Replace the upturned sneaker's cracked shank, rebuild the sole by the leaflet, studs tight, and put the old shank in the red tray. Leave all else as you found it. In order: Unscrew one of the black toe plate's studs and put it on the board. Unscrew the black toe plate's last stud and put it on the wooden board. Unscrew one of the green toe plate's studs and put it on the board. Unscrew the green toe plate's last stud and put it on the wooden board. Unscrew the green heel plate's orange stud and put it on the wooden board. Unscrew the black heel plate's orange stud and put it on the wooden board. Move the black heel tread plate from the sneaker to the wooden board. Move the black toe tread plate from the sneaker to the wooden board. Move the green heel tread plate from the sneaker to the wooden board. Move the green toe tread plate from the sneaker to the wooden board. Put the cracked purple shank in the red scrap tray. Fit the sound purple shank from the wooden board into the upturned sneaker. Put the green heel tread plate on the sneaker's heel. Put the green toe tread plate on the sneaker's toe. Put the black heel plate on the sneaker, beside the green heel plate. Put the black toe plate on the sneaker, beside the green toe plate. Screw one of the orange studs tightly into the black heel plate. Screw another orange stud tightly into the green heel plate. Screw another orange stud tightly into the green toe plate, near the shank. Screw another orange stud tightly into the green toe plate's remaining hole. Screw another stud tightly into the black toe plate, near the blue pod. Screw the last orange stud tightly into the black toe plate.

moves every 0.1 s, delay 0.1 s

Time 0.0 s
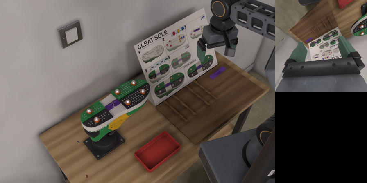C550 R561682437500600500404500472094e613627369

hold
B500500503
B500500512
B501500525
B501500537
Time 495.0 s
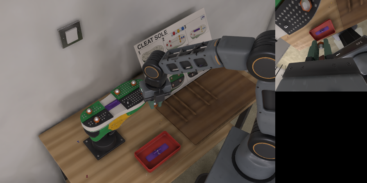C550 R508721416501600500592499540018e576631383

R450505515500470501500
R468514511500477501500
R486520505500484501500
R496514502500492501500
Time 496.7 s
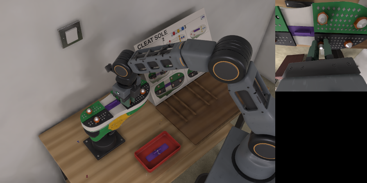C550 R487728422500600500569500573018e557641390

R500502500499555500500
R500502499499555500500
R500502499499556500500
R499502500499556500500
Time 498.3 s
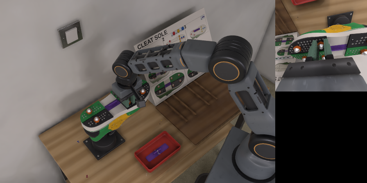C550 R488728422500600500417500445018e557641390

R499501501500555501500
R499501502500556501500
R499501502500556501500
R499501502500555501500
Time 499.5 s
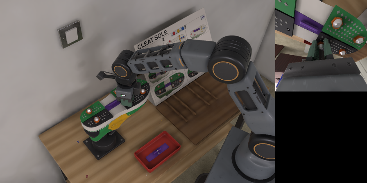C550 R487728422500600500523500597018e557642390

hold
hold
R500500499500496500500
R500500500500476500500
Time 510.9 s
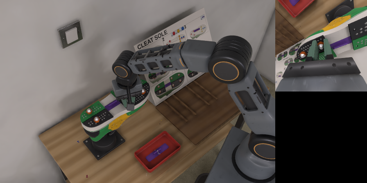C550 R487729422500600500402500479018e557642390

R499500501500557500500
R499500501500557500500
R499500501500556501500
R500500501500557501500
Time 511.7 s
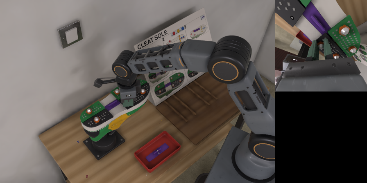C550 R487729422500600500496500600018e557642390

hold
R500500500500501500500
R500500500500496500500
R500500500500476500500
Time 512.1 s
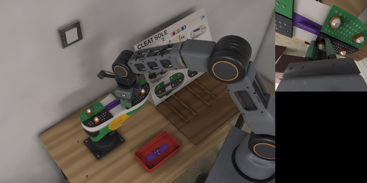C550 R487729422500600500525500597027e557642390

R500500500500454500500
R500500500501445500500
R500500500501443500500
R500500499500443500500
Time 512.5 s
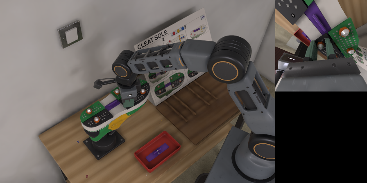C550 R487729423500600500468500595027e557642390

R500500500500444500500
R500500500500444500500
R500500500500443500500
R500500500500443500500
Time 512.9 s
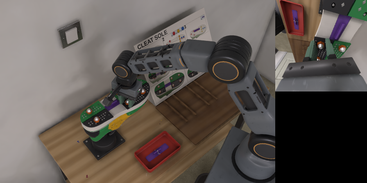C550 R487729422500600500407500536027e557642390

R500500500500444500500
R500500500500444500500
R500500500500443500500
R500500500501443500500
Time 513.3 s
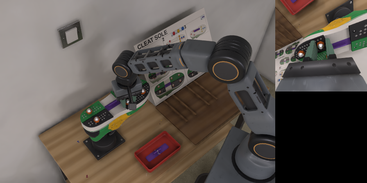C550 R487729422500600500412500452027e557642390

R500500501501444500500
R500499500500444500500
R500499500500443500500
R500500500500443500500
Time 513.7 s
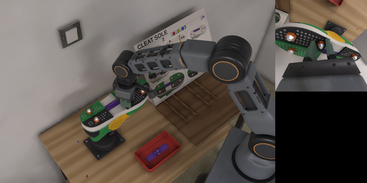C550 R487729422500600500481500402027e557642390

R500500500501443500500
R500500500501444500500
R501500500500444500500
R500500500500444500500
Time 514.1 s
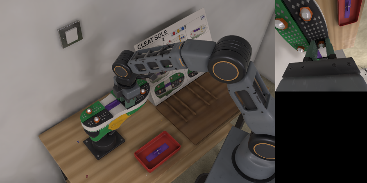C550 R487729422500600500563500422027e557642390

R500500500500443500500
R500500500501443500500
R500500500501447500500
R500500500500468500500
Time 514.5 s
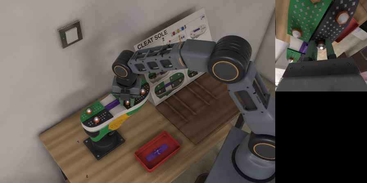C550 R487729422500600500600500498027e557642390

R500500500500490500500
hold
R500500500500500500500
hold
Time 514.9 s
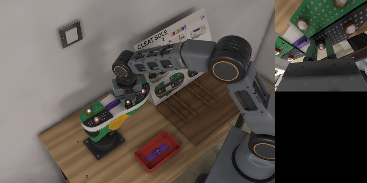C550 R487729422500600500596500527027e557642390

R500500500500500500473
hold
hold
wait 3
R499500500500504500500
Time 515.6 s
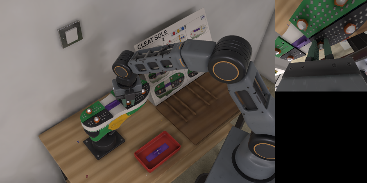C550 R487729422500600500596500527018e557642390

R499500500500524500500
R499500500500546500500
R499500500500555500500
R499500500500557500500
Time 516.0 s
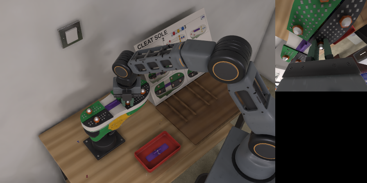C550 R487729422500600500600500491018e557642390

R499500500500558500500
R499500500500557501500
R499500500500557501500
R499500500500557501500
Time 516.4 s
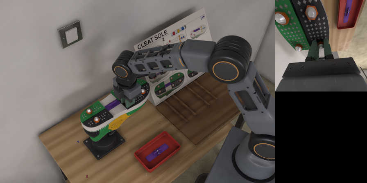C550 R487729422501600500557500418018e557642390

R499500501500557501500
R499500501500557501500
R499500501500557501500
R499500501500556501500
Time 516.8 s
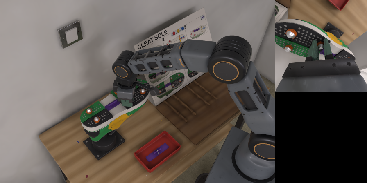C550 R487729422500600500474500404018e557642390

R499500501500557501500
R499500501500557501500
R499500501500557500500
R499500501500557501500
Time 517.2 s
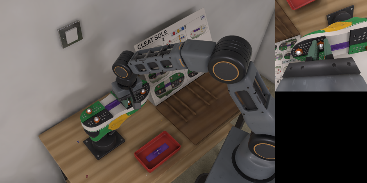C550 R487729422500600500409500458018e557642390

R499500501500557501500
R499500501500557501500
R499500501500557501500
R499500501500557500500
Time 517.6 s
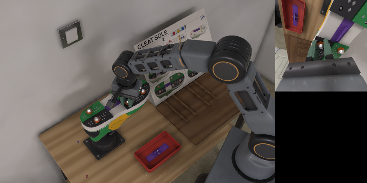C550 R487729422500600500410500543018e557642390

R499500501500556500500
R499500501500557500500
R499500501500557501500
R499500501500552501510
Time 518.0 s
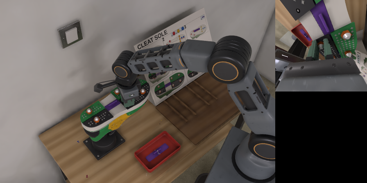C550 R487729422500600500475500597018e557642390

R499500501500532500509
R499500501500511500500
hold
R501500500
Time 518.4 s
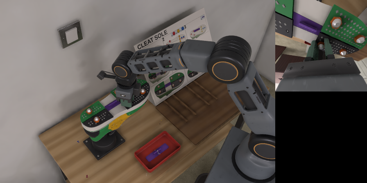C550 R487729422500600500525500597026e557642390

hold
R500500500500496500500
R500500500500477500500
R500500500500456500500
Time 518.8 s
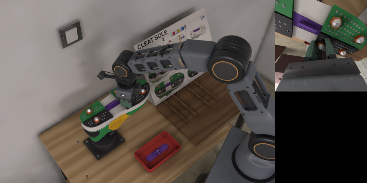C550 R487729422500600500523500597027e557642390

R500500500500447500500
R500500500500446500500
R500500500500446500500
R500500500500446500500
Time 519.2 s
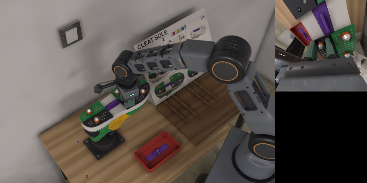C550 R487729422500600500451500587027e557642390

R500500500500445500500
R500500500500445500500
R500500500500446500500
R500500500500446500500
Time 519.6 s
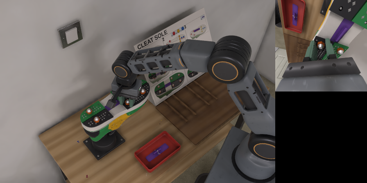C550 R487729422500600500402500521027e557642390

R500500500500446500500
R500500500500446500500
R500499500500445500500
R500500500500445500500
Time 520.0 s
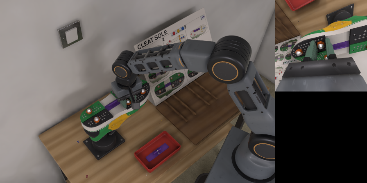C550 R487729422500600500419500442027e557642390

R500500500500446500500
R500500500500446500500
R500500500500446500500
R500500500500446500500
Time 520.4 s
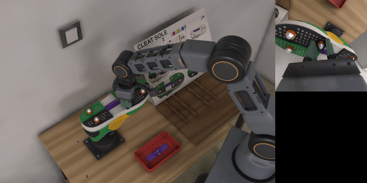C550 R487729422500600500489500401027e557642390

R500500500500446500500
R500500500500449500473
R500500500501469500500
R500500500501490500500
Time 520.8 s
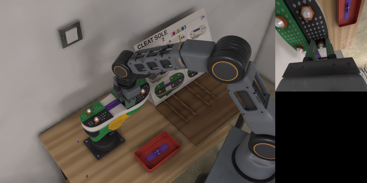C550 R487729422500600499565499424027e557642390

hold
hold
hold
R500500501500504501500
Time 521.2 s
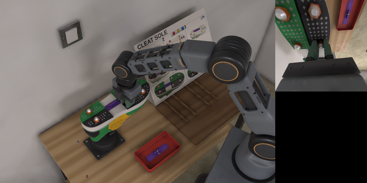C550 R487729422501600500571500430018e557642390

R500500501500524501500
R500500501499545500500
R500500501499554500500
R500500501500556500500
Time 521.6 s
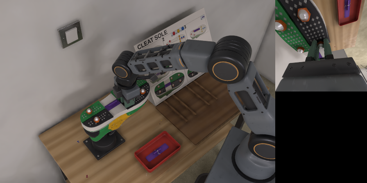C550 R487729422500600500542500409018e557642390

R500500501500556500500
R500500501500556500500
R500500500500556500500
R500500500500556501500
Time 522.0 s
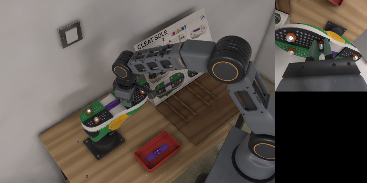C550 R487729422500600500459500409018e557642390

R500500500500555501500
R500500500500555500500
R500500500500556501500
R499500500500556501500
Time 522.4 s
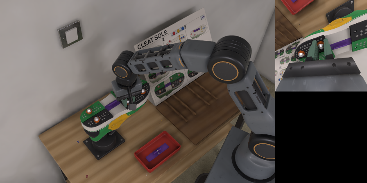C550 R487729422500600500404501472018e557642390

R499500500500556501500
R499500500500556501500
R499500500500556501500
R499500500500556501500
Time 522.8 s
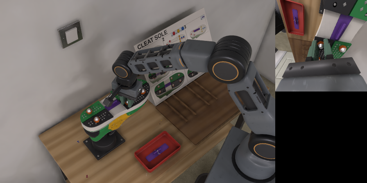C550 R487729422501600500416500554018e557642390

R499500500500555501500
R498500500500552501500
R498500500500533501500
hold
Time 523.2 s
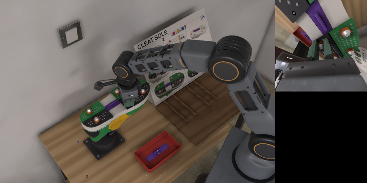C550 R488729422501600500483500599018e557642390

hold
hold
R500500500500500500500
hold
hold
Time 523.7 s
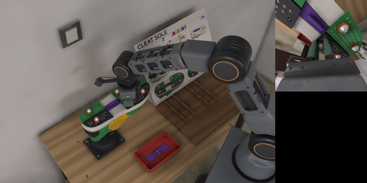C550 R488729422501600500493500600018e557642390

hold
R499500500500500500512
hold
hold
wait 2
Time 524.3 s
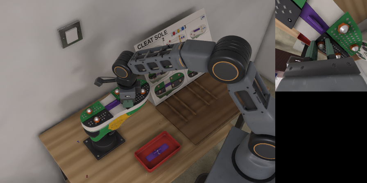C550 R487729422500600500493500600029e557642390

R501500500
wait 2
R499487500
R499475500500499501503
R501470496500494501500
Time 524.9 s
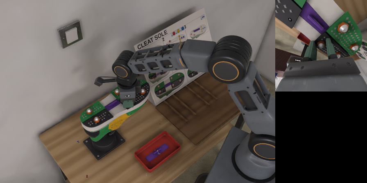C550 R487727422501600500493500600030e557641390

R503472491500485500512
R504477487500469499500
R505482484500454499515
R505485481500448500500
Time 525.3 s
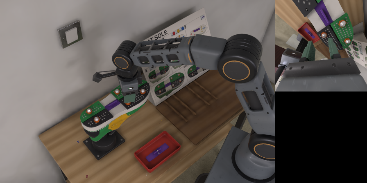C550 R488715419500600500467500595042e562637387

R506486479500447500509
R506487479500447500500
R506487479500448500509
R506487479500448499500
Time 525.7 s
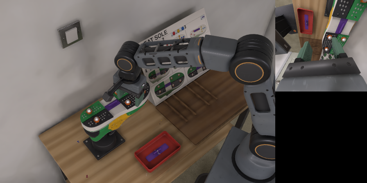C550 R490708410499600500409499541059e568634382

R506486479500447499509
R506487479500447500500
R506487479500448500510
R506487479500448500500
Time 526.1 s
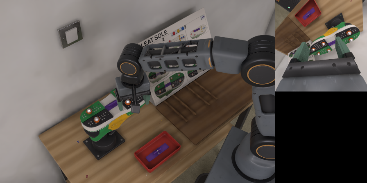C550 R493702400500600500407500462077e573632378

R506487480500448499508
R506487481500451499500
R504489483500457500500
R502494490500474500500
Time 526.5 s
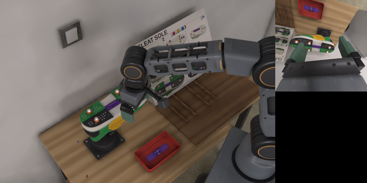C550 R496696391500600500461500408094e578630375

R501498497
hold
hold
hold
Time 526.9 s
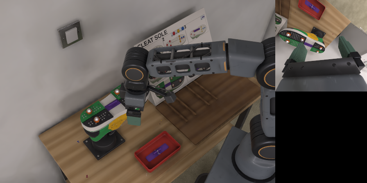C550 R496695389500600500483500401094e579630374

hold
hold
hold
hold
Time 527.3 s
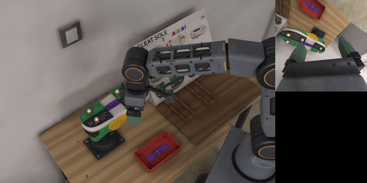C550 R496695389500600500483500401094e579630375

hold
hold
hold
hold
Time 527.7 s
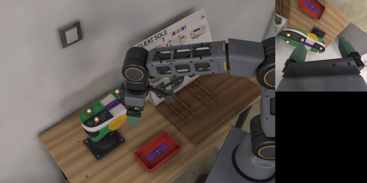C550 R496695389500600500483500401094e579630375

done
